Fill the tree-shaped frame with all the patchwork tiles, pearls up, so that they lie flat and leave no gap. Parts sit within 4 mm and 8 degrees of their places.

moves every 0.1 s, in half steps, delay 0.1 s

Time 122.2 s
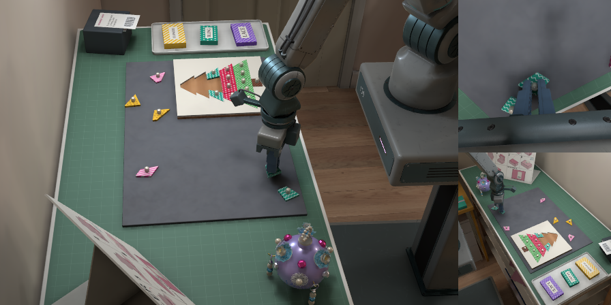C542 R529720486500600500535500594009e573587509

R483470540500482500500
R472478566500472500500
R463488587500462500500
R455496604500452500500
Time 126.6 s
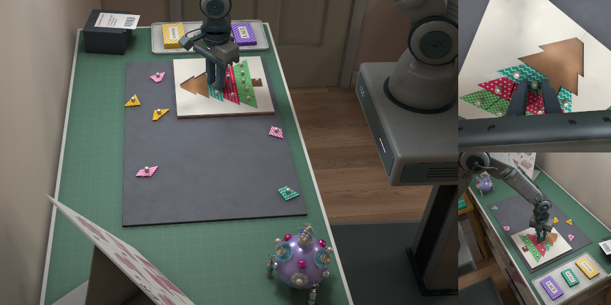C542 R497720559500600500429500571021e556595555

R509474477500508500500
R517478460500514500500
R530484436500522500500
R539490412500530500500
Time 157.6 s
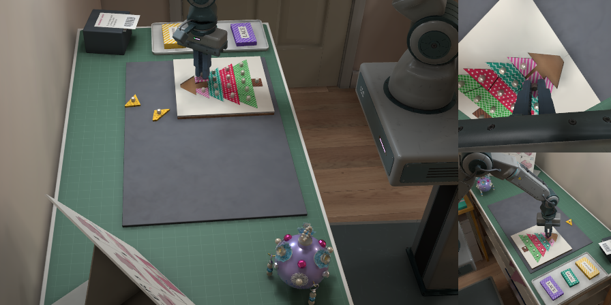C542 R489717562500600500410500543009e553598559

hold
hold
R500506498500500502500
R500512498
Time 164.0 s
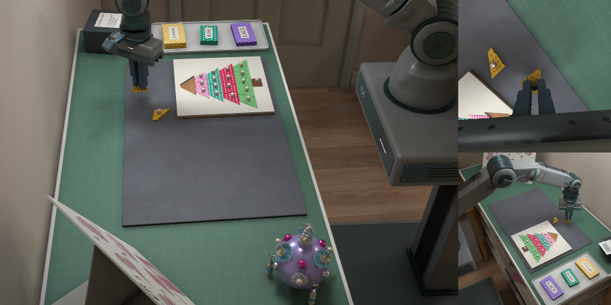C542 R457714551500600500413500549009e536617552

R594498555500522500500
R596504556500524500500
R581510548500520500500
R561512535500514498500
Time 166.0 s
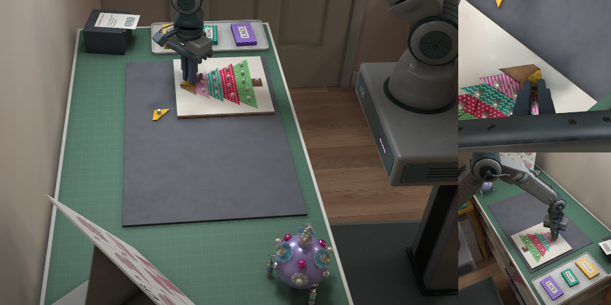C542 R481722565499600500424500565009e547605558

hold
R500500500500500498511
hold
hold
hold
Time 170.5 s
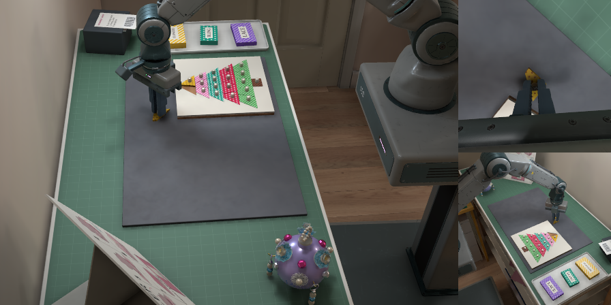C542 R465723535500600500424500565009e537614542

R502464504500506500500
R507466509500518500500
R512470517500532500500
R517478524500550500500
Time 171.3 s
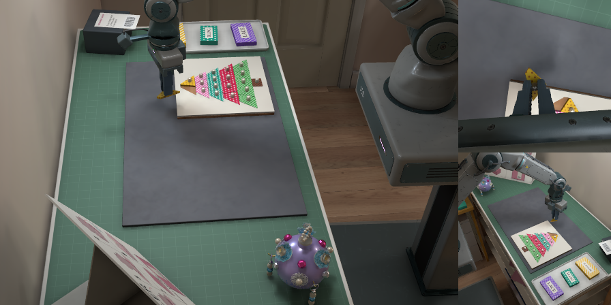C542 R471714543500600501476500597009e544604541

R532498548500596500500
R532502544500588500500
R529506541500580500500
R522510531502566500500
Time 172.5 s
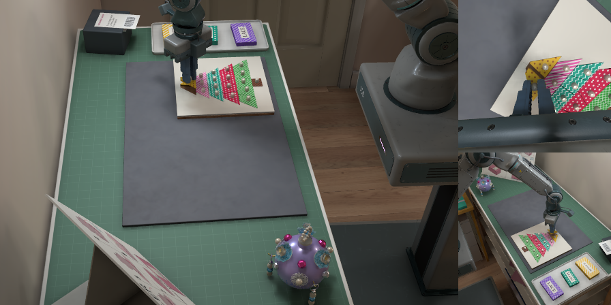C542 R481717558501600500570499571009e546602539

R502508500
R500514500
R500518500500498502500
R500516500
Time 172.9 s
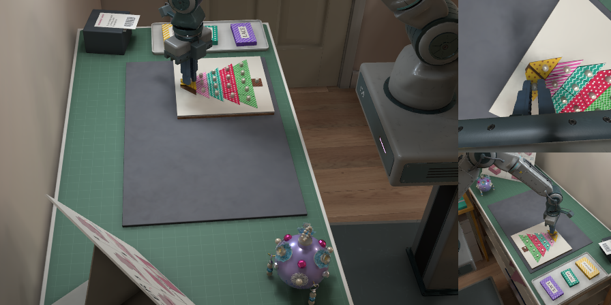C542 R481719558500600500570499571009e545603539

R502514500
R500512500
R500508500
R500504502
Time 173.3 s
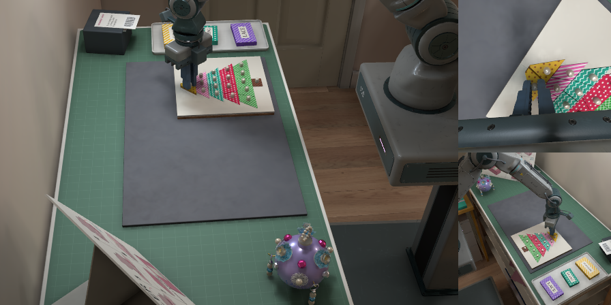C542 R481722558500600500570500572009e544604539

R500502502
R500502500
hold
hold
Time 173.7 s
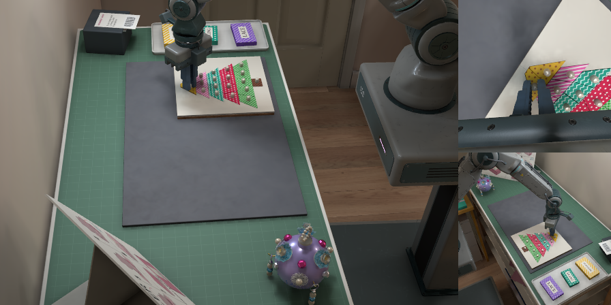C542 R481723558500600500570500572009e544605539

R500498500500500500512
hold
hold
hold
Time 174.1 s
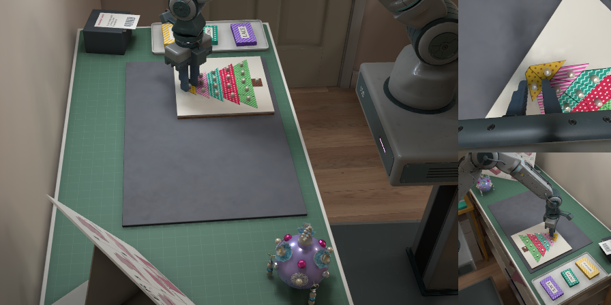C542 R481723558500600500570500572021e544604539

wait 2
R500490500
R500478500498500498500
R504460500
R508444499500500500530
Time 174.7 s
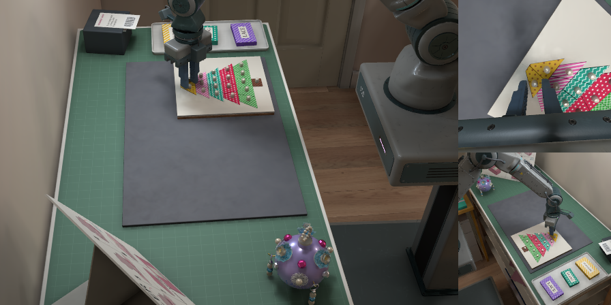C542 R482718558500600499570500572021e546602539

R526424497
R546412494500500500540
R564408494500500500530
R574412493
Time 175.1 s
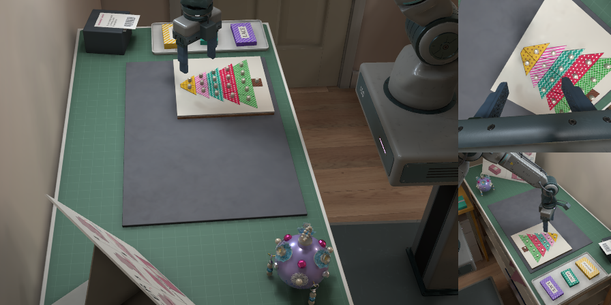C542 R490700557500600500570500572081e560590538

R576424493
R569438491
R550458496
R530476496
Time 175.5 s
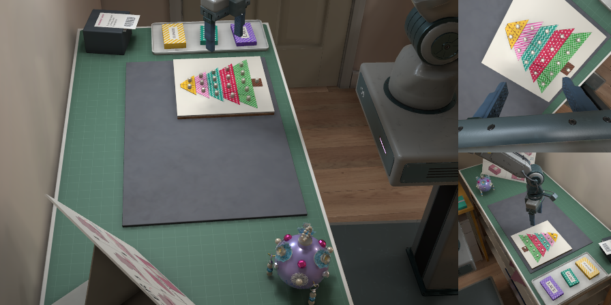C542 R505686555499600500570500572081e577580537

R512492499
R504498500
hold
hold
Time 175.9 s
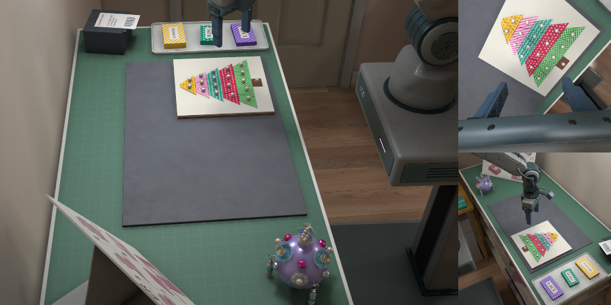C542 R506685555500600500569500572081e579579537

hold
hold
hold
hold
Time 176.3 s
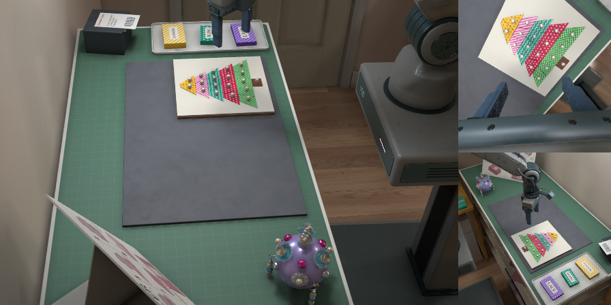C542 R506685555500600500569500572081e579579537

hold
hold
hold
hold
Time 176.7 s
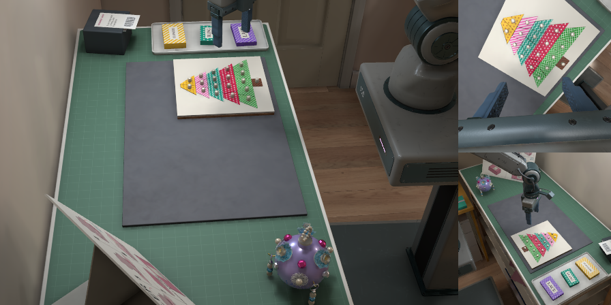C542 R506685555500600500569500572081e579579537

done
